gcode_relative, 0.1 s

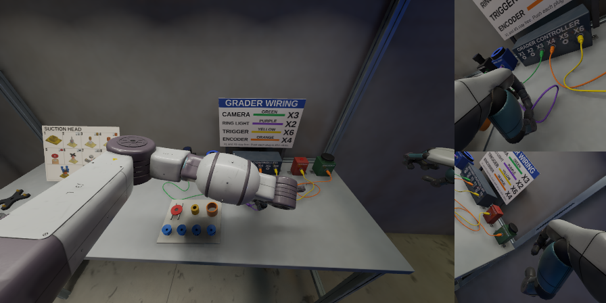R 633 -690 1101, 42 -11 -90, 82 48 32, 17, tips 24 32 133, 25 84 135, 9 55 93. L 609 -103 918, 3 3 -100, -87 -49 -4, 0, tips 25 -47 134, 29 -64 136, 9 -54 84. Base. Camera 185 3 1494, 82 3 -57, 4 -100 0

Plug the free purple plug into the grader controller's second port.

T1 G91 G1 X0.0 Y0.0 Z0.0 A0.0 B0.0 C0.0 S17.1
T2 G91 G1 X5.0 Y-3.4 Z0.0 A0.6 B0.0 C-4.2 S0.5
T2 M100 (middle) 0.0 -0.1 -1.2
